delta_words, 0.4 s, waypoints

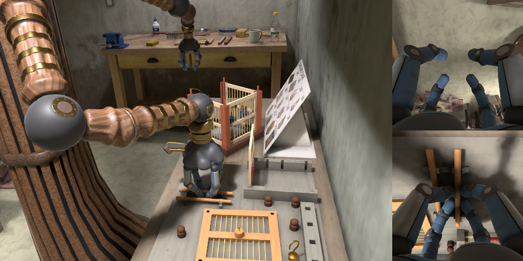R -14 643 882, 0 100 -1, 83 0 56, 20, tips 0 -20 180, 21 0 180, 0 20 180, -21 0 179. L -71 569 2072, 0 100 1, 62 1 -79, 60, tips 0 40 179, 39 0 179, 0 -40 179, -40 0 179. Camera 673, -3 44 90, 100 7 0

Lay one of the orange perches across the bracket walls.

R right 0 tipaway 0 close 18t500502499i496500497m500494497r504500497 L right 0 tipaway 0 open 1t500501500i500500500m500499500r499500500
